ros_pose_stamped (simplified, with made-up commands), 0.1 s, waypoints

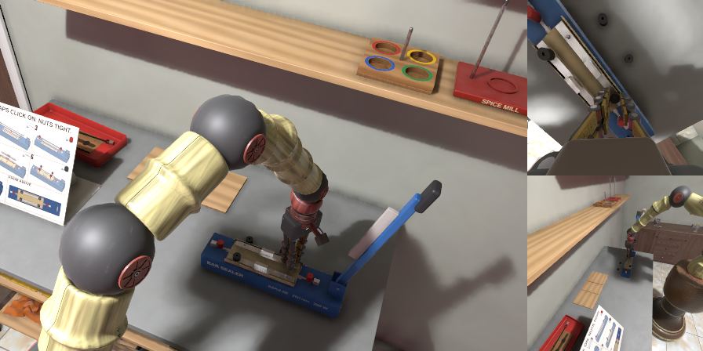R 624 -154 97, 0 0 -100, 87 -49 0, 19. Base. Camera -122 -318 1081, 69 26 -68, 43 -90 9
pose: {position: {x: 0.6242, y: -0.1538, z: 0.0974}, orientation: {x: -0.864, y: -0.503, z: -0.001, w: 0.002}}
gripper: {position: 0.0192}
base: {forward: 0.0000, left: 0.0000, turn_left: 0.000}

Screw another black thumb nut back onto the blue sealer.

pose: {position: {x: 0.6245, y: -0.1530, z: 0.0981}, orientation: {x: -0.991, y: -0.131, z: -0.001, w: 0.002}}
gripper: {position: 0.0092}
base: {forward: 0.0000, left: -0.0007, turn_left: 0.000}
